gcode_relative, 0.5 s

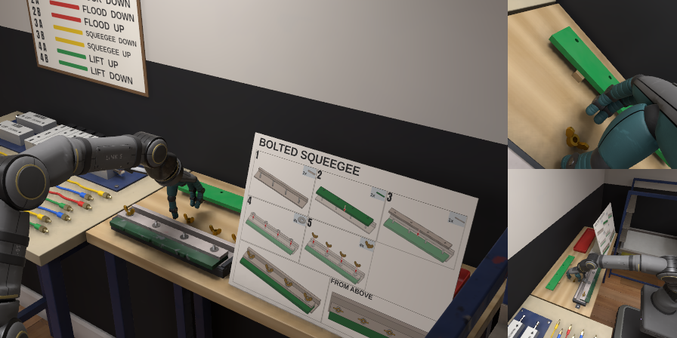R 618 103 37, 0 0 -100, 100 -1 0, 48, tips 13 9 104, 17 71 105, 3 70 105. Base. Camera -318 -797 784, 71 54 -45, 59 -80 -2

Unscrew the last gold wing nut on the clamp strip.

G91 G1 X-53.1 Y52.1 Z36.2 A0.0 B0.0 C0.0 S53.8
